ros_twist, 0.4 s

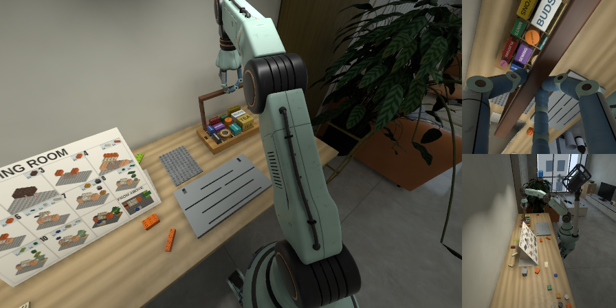R 560 -213 1198, 0 0 -100, -100 2 0, 14, tips 0 -24 146, 8 8 142, -6 8 142. Base. Head -36 49. Camera 35 164 1529, 53 -39 -75, -59 -80 0

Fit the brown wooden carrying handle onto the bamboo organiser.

twist: {linear: {x: 0.008, y: -0.010, z: -0.104}, angular: {x: 0.00, y: 0.00, z: 0.00}}
gripper: {position: 0.000}
thumb: {thumb_x: 0.000, thumb_y: 0.000, thumb_z: 0.000}
index: {index_x: 0.000, index_y: 0.000, index_z: 0.000}
middle: {middle_x: 0.000, middle_y: 0.000, middle_z: 0.000}
cmd_vel: {linear: {x: 0.000, y: 0.000}, angular: {z: 0.000}}
head: {pan: 0.00, tilt: 0.00}
